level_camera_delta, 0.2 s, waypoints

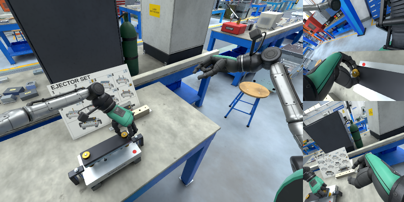R 187 273 489, -82 54 -16, -18 0 98, 16, tips 15 25 124, 15 68 125, 6 44 74, -10 40 66, -22 39 60. L -108 492 358, 1 100 -1, -97 1 26, 28, tips 16 -21 124, 24 -64 125, 5 -63 125, -10 -43 56, -22 -42 51. Base. Head -15 39. Camera 638, 0 65 76, 100 -1 0

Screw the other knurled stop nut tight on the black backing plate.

R500500499500500500499t500500500i499500500m500500500r500500500l500500500 L499500500500453500510t500503499i500492501m500492501r500503503l500501501 B500500500 E500499
